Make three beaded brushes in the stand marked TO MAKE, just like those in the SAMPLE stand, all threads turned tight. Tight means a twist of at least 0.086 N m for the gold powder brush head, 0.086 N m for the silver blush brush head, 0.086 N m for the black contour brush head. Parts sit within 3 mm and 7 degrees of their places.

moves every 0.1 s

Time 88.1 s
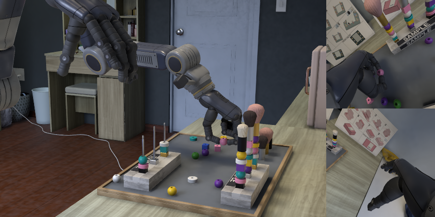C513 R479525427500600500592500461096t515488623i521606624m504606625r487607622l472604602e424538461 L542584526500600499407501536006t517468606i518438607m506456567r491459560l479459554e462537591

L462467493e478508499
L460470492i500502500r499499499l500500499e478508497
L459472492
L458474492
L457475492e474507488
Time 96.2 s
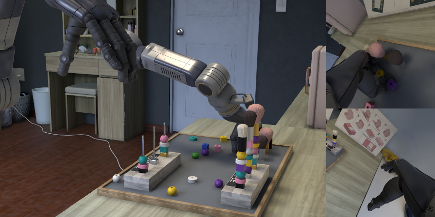C513 R479525427500600500592500461096t515488623i521606624m504606625r487607622l472604602e424538461 L562598548500600500417500445008t517470606i518438607m506457572r490460564l479460558e477532580

L499498500m500500497r500500497
L499495500m500500497r500500497l501500498
L497487499m500500497r500500497l501499498
L493478497500501500500i500504498m500500497r500500497l500499498e498500507
L481472491500507500500e489505511
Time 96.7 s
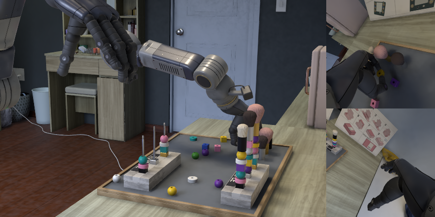C513 R480525427500600500592500461096t515488623i521606624m504606625r487607622l472604602e424538461 L560591547500600500416500446007t518470606i518438608m506457567r490460560l479459554e476532581

L469469485500513500500m500500497r500499498l500500498e478510512
L462470481500515500500e473512509
L459472480500516500500e473512506
L458474479500516500500e473511503
L458476478500516500500m500499499r500498499l500499499e474510500
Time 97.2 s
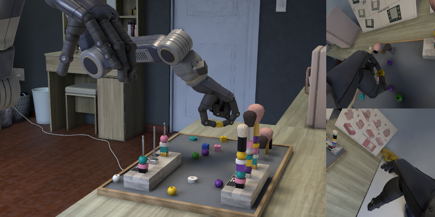C513 R479525427500600500592500461096t515488623i521606624m504606625r487607622l472604602e424538460 L539576536501600500404500473007t518470606i518438608m506457565r490459558l479460553e461539586

L457478477500516500500e474509497
L456478478500516501500e473508495
L455479478500517501500e473507493
L455482478501516500500e472507490
L459486479500514500500e472506488
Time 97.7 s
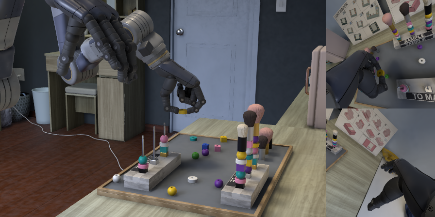C513 R479525427500600500592500461096t515488623i521606624m504606625r487607622l472604602e424538460 L516565523501600500400501503008t518470606i518438608m506456564r490458557l478459552e445543582

L465490482500511501500e480503493
L476497488500507501500e493500502
L487504495e501498508
L495505500e501499506
Le500500502
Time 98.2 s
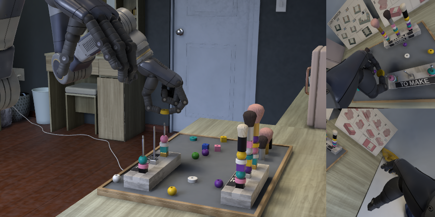C513 R479525427500600500592500461096t515488623i521606624m504606625r487607622l472604602e424538461 L507564519500600500401500511008t518470606i518438608m506456564r490458557l478459552e441544583

hold
L498500500
hold
L499501501
L499507502
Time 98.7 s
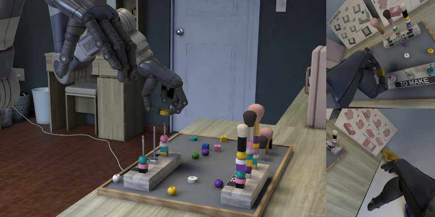C513 R479525427500600500592500461096t515488623i521606624m504606625r487607622l472604602e424538461 L507565518500600500401500511008t518470606i518438608m506456564r490458557l478459552e441543583

L499514502
L499515502
L499512501
L499512501
L499514501
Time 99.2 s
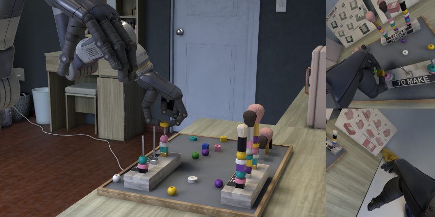C513 R479525427500600500592500461096t515488623i521606624m504606625r487607622l472604602e424538460 L507573519500600500401500511008t518470606i518438608m506456564r490458557l478459552e444542589

L499516501t499499499i501505498
L499515500
L499509501
hold
L499500500
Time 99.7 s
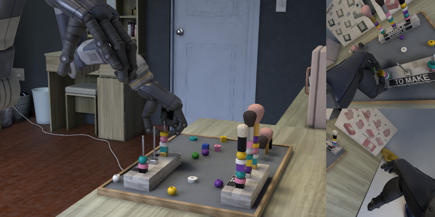C513 R479525427500600500592500461096t515488623i521606624m504606625r487607622l472604602e424538460 L507578519500600500401500511008t517470606i518439607m506456564r490458557l478459552e446540592

hold
Li500503498
L499499501t500499500i500501500
L499498501t500501500i500499500
Lt500503500i500498500
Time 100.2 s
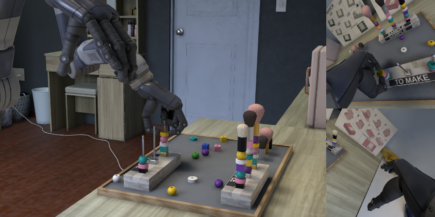C513 R479525427500600500592500461096t515488623i521606624m504606625r487607622l472604602e424538461 L507578519500600500401500511009t517470607i518437608m506456564r490458557l478459552e445541592

L499498500t500504500i500497500
L499498500t500505501i500496500
L499496500t499503500i499494500m500501504r500501504l500500502
L499488501i499496500m500501507l500500503
L501480502m500501507l500502505e495503492
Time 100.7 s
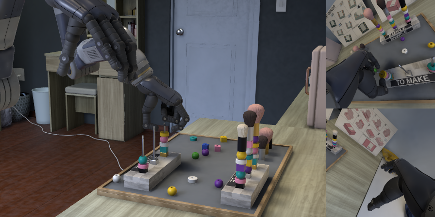C513 R479525427500600500592500461096t515488623i521606624m504606625r487607622l472604602e424538461 L507574519500600500401500511016t517475606i517431608m506457569r490459561l478459554e445541591

L509480508500502499500m500500506r500500502l500501503e496502494
L519484516500505499500r500500502e500500502
L529494525500507500500l500500502
L536505530500509500500r499500502
L538515530500509500500m500500501
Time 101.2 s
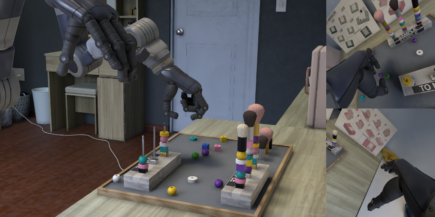C513 R479525427500600500592500461096t515488623i521606624m504606625r487607622l472604602e424538460 L521571530500600500403500523017t516475606i517431608m506457574r490459563l478460558e447540595

L535522528500509500500r500500502l501500501
L529530524499509500500
L523535519499508499500
L513532511500505499500r500501501l500501501
L504525504500503499500
